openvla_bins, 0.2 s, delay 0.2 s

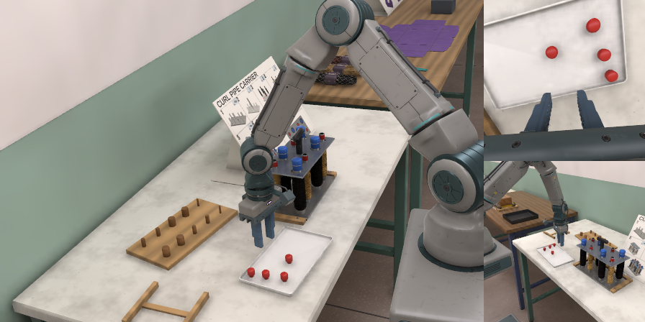R 54 185 1470, 10 88 46, -63 41 -65, 34. Base. Camera 906, -10 -88 -46

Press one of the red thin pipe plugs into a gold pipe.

144 130 120 128 128 128 79 128 128 128
